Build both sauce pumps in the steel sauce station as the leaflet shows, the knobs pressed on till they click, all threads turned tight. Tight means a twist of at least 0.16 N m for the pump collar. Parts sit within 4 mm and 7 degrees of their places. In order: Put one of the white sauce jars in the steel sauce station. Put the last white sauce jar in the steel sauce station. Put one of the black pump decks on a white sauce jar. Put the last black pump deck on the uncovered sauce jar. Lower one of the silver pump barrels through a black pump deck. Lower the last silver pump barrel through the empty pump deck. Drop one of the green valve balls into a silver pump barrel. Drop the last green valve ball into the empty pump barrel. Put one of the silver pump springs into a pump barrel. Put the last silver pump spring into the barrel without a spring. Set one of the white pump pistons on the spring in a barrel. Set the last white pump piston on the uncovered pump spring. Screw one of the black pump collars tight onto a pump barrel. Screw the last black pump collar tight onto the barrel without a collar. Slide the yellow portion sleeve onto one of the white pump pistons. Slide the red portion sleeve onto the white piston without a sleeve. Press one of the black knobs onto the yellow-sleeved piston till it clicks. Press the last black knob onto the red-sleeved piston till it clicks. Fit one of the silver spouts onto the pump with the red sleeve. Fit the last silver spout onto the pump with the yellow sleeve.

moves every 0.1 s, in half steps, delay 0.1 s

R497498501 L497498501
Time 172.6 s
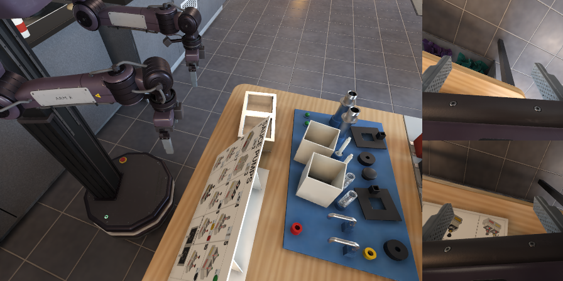C552 R466632360500600500501500600110e376583354 L480638443500600500501500600110e391583463

R498496499 L494502504
R499494497499502497500 L489510510
R498486495498504495500 L479522521
R497480492499506493500 L468534531
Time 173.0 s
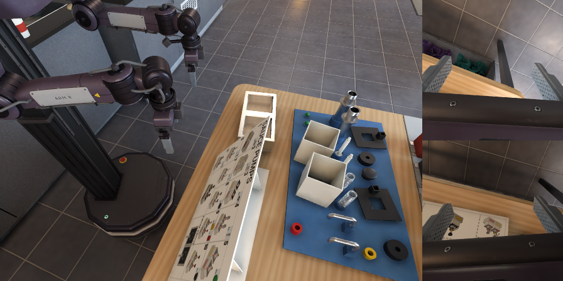C552 R466632360501600500502500600110e376583353 L478640445500600500501500600110e390583463

R496472489498508490500 L454546542
R496466485499508488500 L443554551
R497464483497508488500 L437558554
R499462484497510488500 L435560553
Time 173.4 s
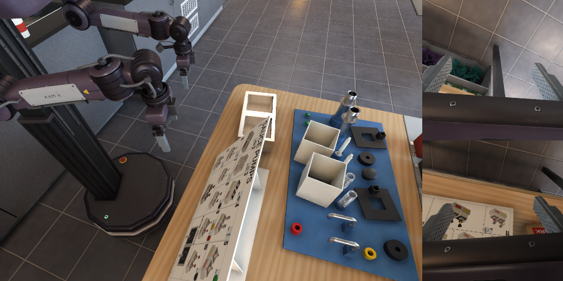C552 R466624357510599498508502600110e371582351 L466653456500600500501500600110e377583466

R499462484497512488500 L434558551
R500462482497510488500 L432556550
R499464484497510488500 L431556547
R499462484498510486500 L430554545
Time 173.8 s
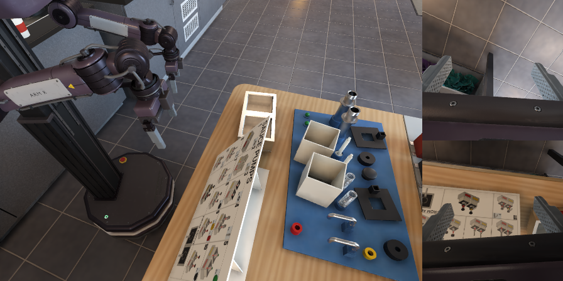C552 R466616353519598494517502599110e368581347 L451666467500600500501500600110e366581466

R497462483498510486500 L427552543
R498462481497510488500 L425550542
R498462481497510488500 L424548539
R497462483497510488500 L423546537
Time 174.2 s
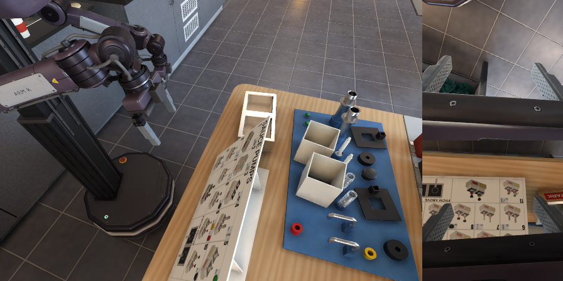C552 R466608349528595491524502597110e364580343 L435677476500600500501500600110e357578467

R497462483497510488500 L422546534
R499462484497510488500 L421544531
R499466484499510488500 L419542531
R498472486500508491500 L418542530
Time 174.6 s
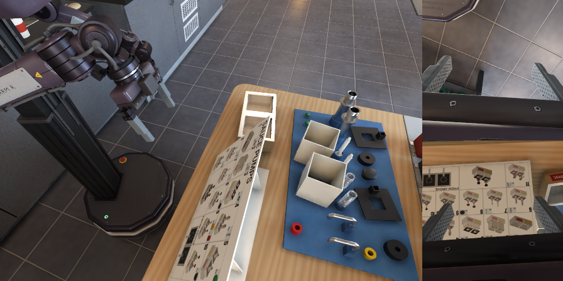C552 R466600346536592487532501595110e362579338 L418687482500600500501500600110e350575468

R498478490499506493500 L416540529
R498486495498504495500 L416538524
R497492496 L415536522
L411534520
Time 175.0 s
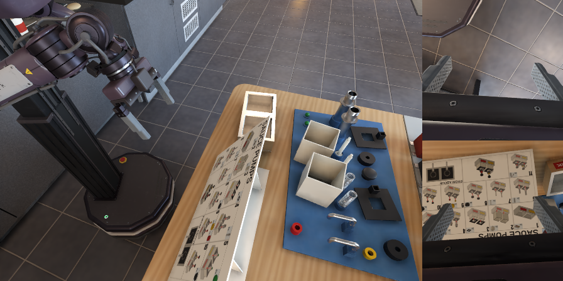C552 R466596344539591485535500594110e361578335 L399696488500600500501500600110e345572469

L419530517
L430524513
L449516509
L466510506
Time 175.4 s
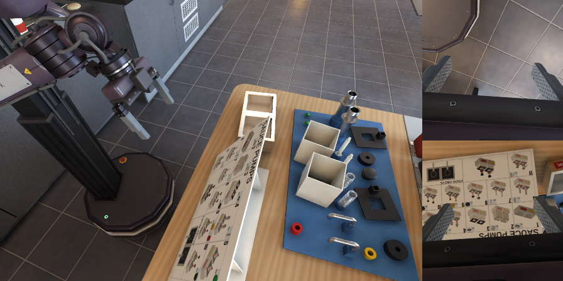C552 R466596344539591485535500594110e361578336 L385701490500600500501500600110e342570470

L483506503
hold
hold
hold
hold
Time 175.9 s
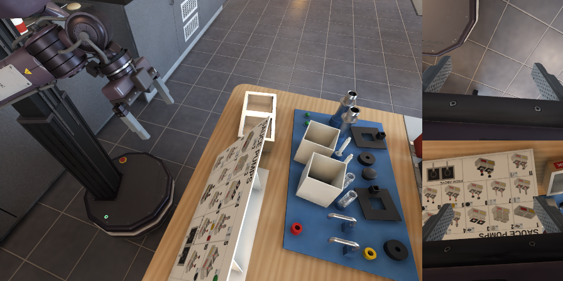C552 R466596344539591485535500594110e361578336 L382702491500600500501500600110e342569471

hold
R498498499
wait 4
R505496504499498497500
R516492514499494493500
R527488524500490491500
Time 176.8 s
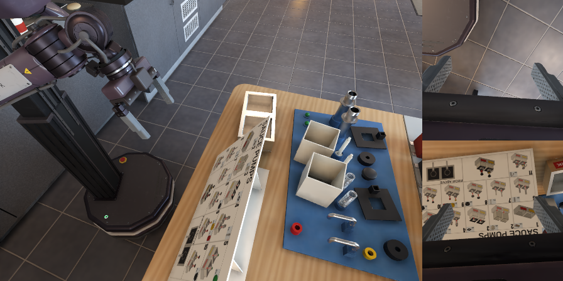C552 R467596345541590485534500594110e362578334 L382702491500600500501500600110e342570471

R537484530500488487500
R547478542499484484500
R553472551500478482500
R557468562499474478500
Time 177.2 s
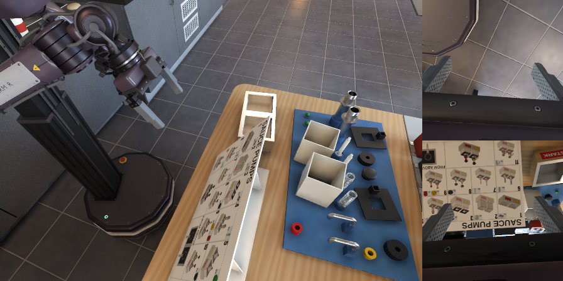C552 R476592353551585490523498597110e370579332 L382702491500600500501500600110e342569471

R558466574498472475500
R557462582498468475500
R552462591499464473500
R545464596498462472500e564486464
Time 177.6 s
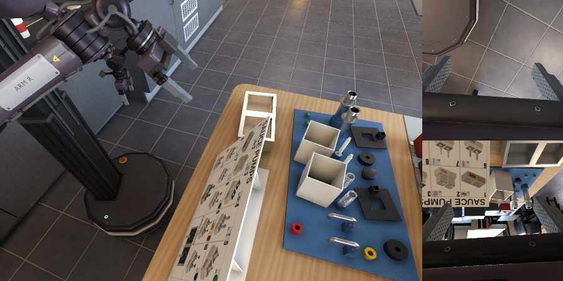C552 R489584370566575503500496600110e381578326 L382702491500600500501500600110e342570471

R537468599497460474500e573480457
R528474601495456478500e572476463
R516486598494454480500e569470466
R506498591494454484500e567464461
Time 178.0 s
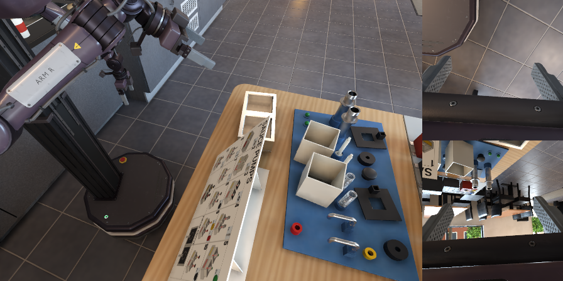C552 R496579389575563520474502596110e394575319 L382702491500600500501500600110e342569471

R497508578494454489500e567456461
R491518562493456492500e564448462
R489524548494462499500e564444464
R488524534496466505500e562440467
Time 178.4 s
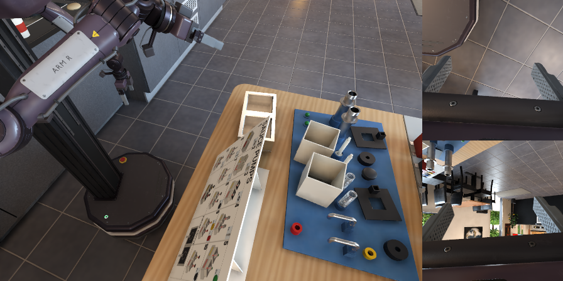C552 R496581407569558543441511580110e413562309 L382702491500600500501500600110e342569471

R487518523499470511500e557438472
R485512517503476517500e555438477
R482508514504482520500e554438488
R479508512501484522500e553438492
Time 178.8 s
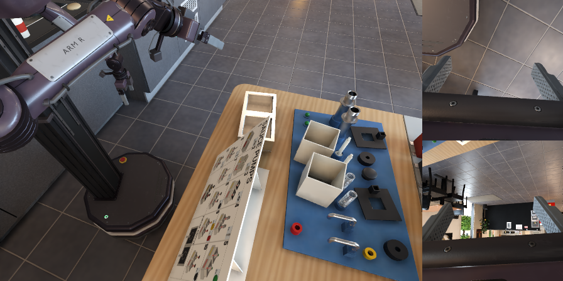C552 R494585412556563554427506568110e422552305 L382702491500600500501500600110e342569471

R474514508497484525500e551438500
R471522500490486526500e549438503
R468530487485488526500e545438508 L498500499
R470538475480488524500e540438508
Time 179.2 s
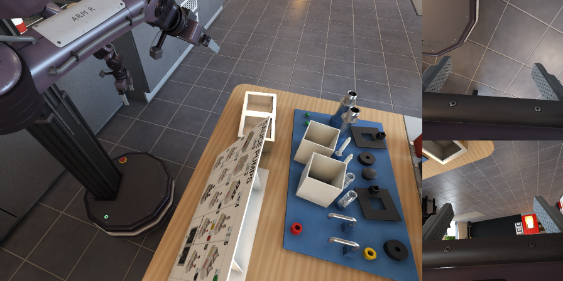C552 R489588414537573557420494559110e433539305 L382702491500600500501500600110e342569471

R472542460476490522500e537436511
R478540448474494523500e532438511
R484536435473498520500e527440513
R488530426471500519500e521440508
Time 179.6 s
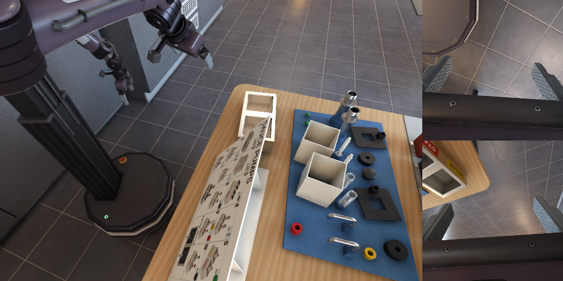C552 R483598404518588543418489556110e442522307 L382702491500600500501500600110e342569471

R494522420472504518500e519440511
R499514418473506516500e514444509
R501506419474508512500e513450510
R503500419477510511500e506452507
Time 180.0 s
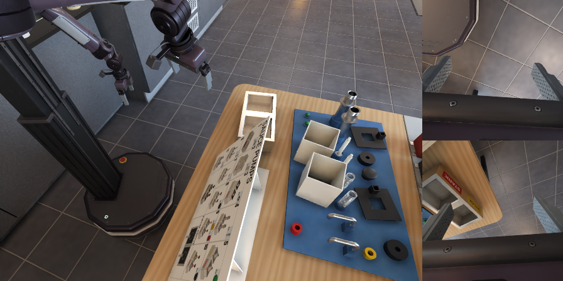C552 R483603388509596526420491560110e444512308 L382702491500600500501500600110e341570471

R504496425478510509500e506454507
R503494433481512509500e506462511
R503492442484510506500e504468511
R501490450487508505500e500476504
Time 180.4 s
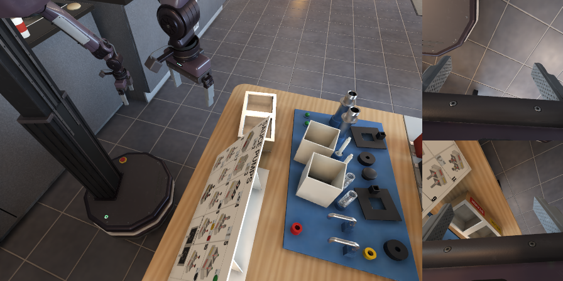C552 R484602370502600508427496568110e445501310 L382702491500600500501500600110e342569471

R502488459489508504500e500480504
R501492470492508503500e503484508
R500494482495504502500
hold
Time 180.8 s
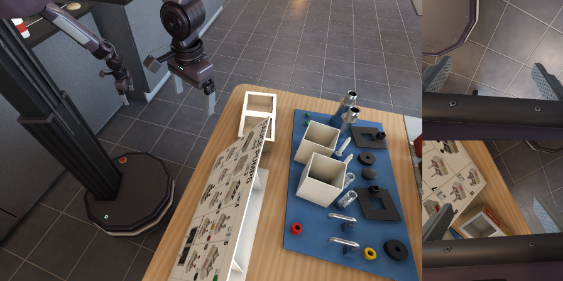C552 R485600362500600501431499572110e445497310 L382702491500600500501500600110e342569471

hold
hold
R498498499
hold
B504498502
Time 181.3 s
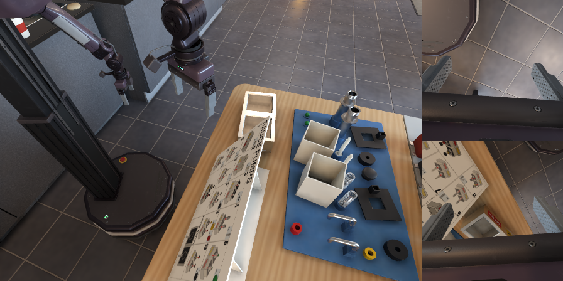C552 R486600362500600500431500572110e445497310 L382702491500600500501500600110e342569471

B511495505
B519491509
B527488512
B534485515
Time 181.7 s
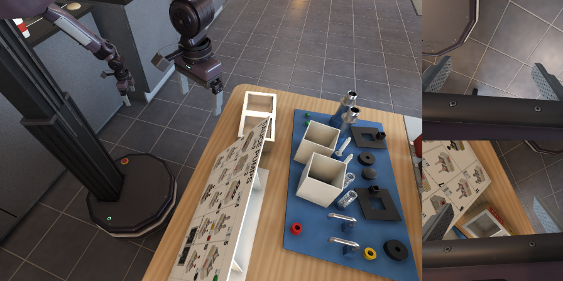C552 R491600362500600500429500571110e451497309 L386702489500600500499500600110e345569468

B539483518
B544481521
B548479522
B551478523
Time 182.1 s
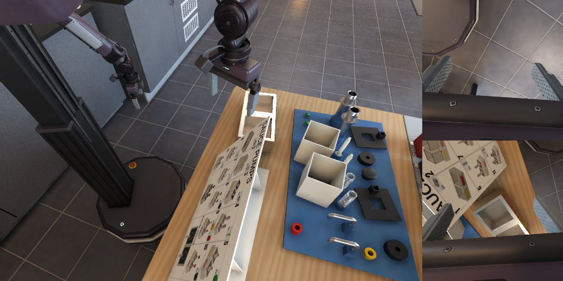C552 R516600361500600500425500566110e480497306 L402702481500600500492500600110e363569457

R498500499 B553477525
B555476526
B555476525
B554477524
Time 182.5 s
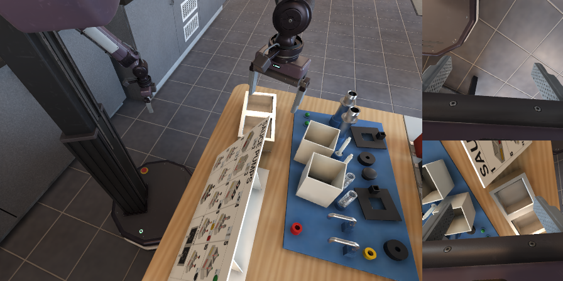C552 R540600362500600500420500560110e503497305 L418702474500600500486500599110e378569449

B552478524
B549479523
B545480521
B540482518
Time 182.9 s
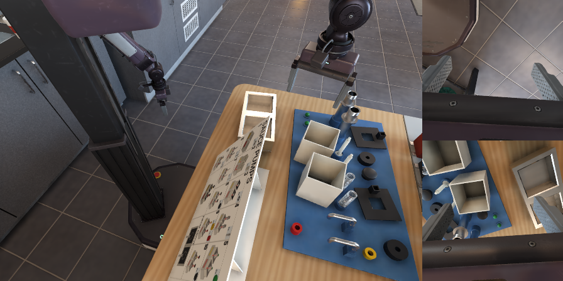C552 R565601365499600500416499555110e533497305 L435702468500600500479500598110e398569440

B534485516
B528488513
B521490510
B513493506
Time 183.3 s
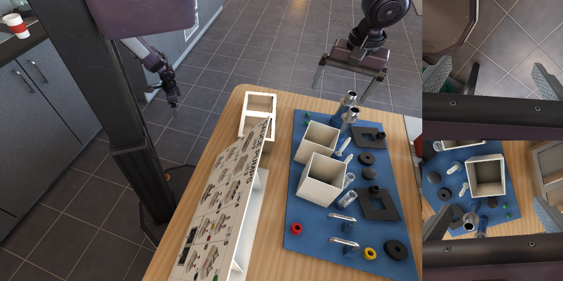C552 R583601368499600500414499550110e557497307 L448702464500600500474500597110e414569434

B506497503
hold
hold
hold
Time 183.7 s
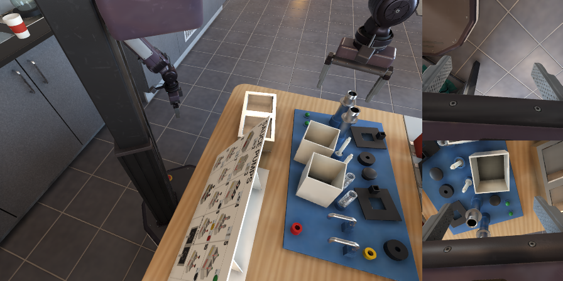C552 R584600368500600500413500550110e559497307 L448702464500600500473500596110e415569434

hold
hold
hold
hold
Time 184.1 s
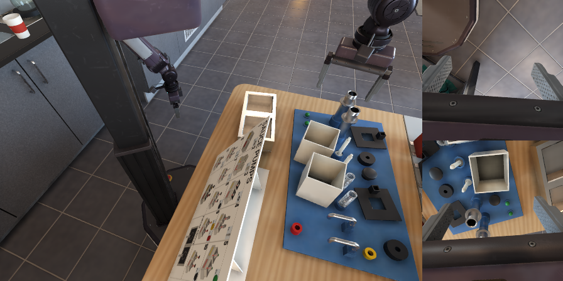C552 R584601368499600500413500550110e559497308 L449702464500600500473500596110e416569434

hold
hold
hold
R498504499 L500506500
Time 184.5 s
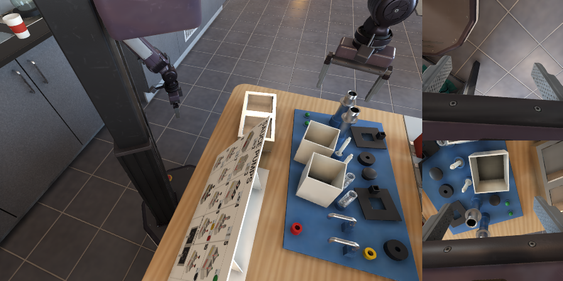C552 R584600368500600500413500550110e559497308 L449702464500600500473500596110e416569434

R498516499e501518503 L500516500e502518501
R498530499e501534503 L500530500e498532499
R498542499e501544503 L498540499e500542500
R498548499e503546504 L498550499e507546503
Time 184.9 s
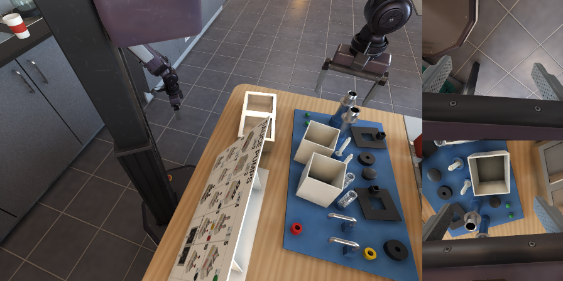C552 R584607368500600500413500550110e559503308 L449709464500600500473500596110e416575434

R498548499e503546504 L498550499e507546503
R497542501e501544503 L498542499e502542501
R497538501e501540503 L498538499e500540500
R496538498e501540503 L498538499e500540500
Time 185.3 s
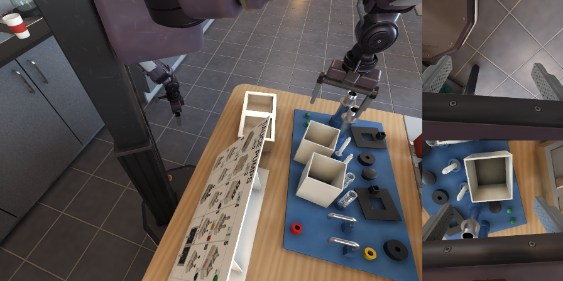C552 R584616368500600500413500550110e559511308 L449718464500600500473500596110e417583434

R498538499e500540500 L498540499e500540500
R498538499e500540500 L500538500e500540500
R498538499e501540503 L499538502e500540500
R498536499e499540502 L497538501e500540500
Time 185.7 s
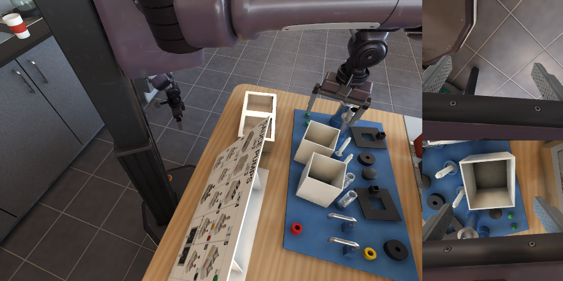C552 R584626368500600500413500550110e559522308 L449728464500600500473500596110e417594434

R498538499e500540500 L498540499e500540500
R498536499e500540500 L498538499e498540499
R498528499e500536500 L500528500e491536496
R498514499e500522500 L498514499e491522496
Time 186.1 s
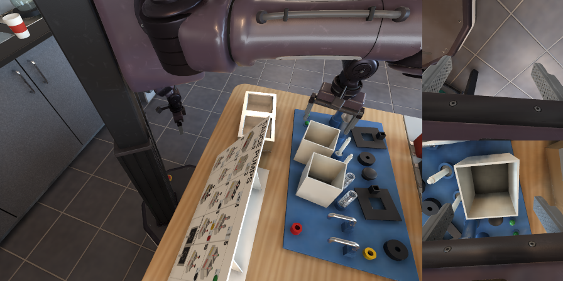C552 R584633368500600500413500550110e559528308 L449735464500600500473500596110e417601434

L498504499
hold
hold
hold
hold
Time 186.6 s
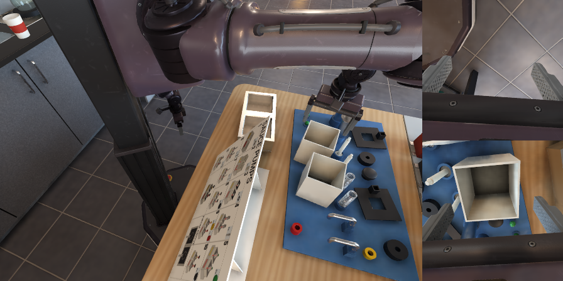C552 R584634368500600500413500550110e559531308 L449736464500600500473500596110e415603434

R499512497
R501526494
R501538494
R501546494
